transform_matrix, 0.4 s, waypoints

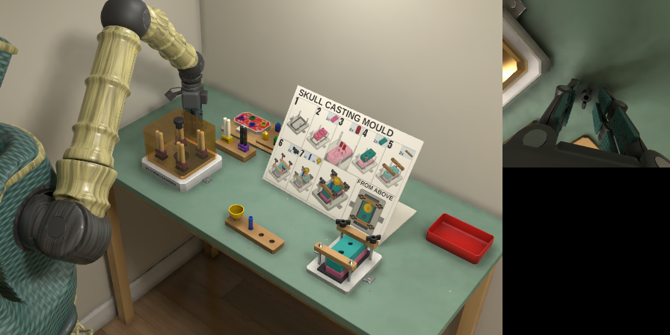R 838 -30 28, 0 0 -100, 92 40 0, 34. Base. Camera -669 -1052 1230, 70 38 -60, 47 -88 0
matrix: -0.398 0.917 0.001 0.838 0.917 0.398 0.003 -0.030 0.002 0.003 -1.000 0.028; gripper: 0.034
base: 0.000 0.000 0.000

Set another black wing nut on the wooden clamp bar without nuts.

matrix: -0.398 0.917 0.003 0.838 0.917 0.398 0.003 -0.030 0.002 0.004 -1.000 0.023
